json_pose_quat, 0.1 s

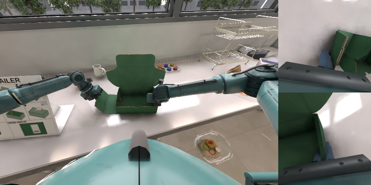R 492 -98 856, 51 1 -86, 2 -100 1, 9. L 482 237 851, 0 -37 -93, 2 -93 37, 0. Base. Head 0 46. Camera 109 0 1325, 70 0 -72, 0 -100 0
{"right": {"position": [0.492, -0.098, 0.856], "rotation": [0.000, -0.964, -0.012, -0.266], "gripper": 0.009}, "left": {"position": [0.482, 0.237, 0.851], "rotation": [0.188, 0.982, 0.008, -0.003], "gripper": 0.000}, "base": [0.000, 0.000, 0.000], "head": [0.001, 0.800]}

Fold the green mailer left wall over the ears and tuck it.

{"right": {"position": [0.494, -0.099, 0.852], "rotation": [0.000, -0.960, -0.011, -0.279], "gripper": 0.000}, "left": {"position": [0.483, 0.226, 0.874], "rotation": [0.192, 0.981, 0.008, -0.003]}}
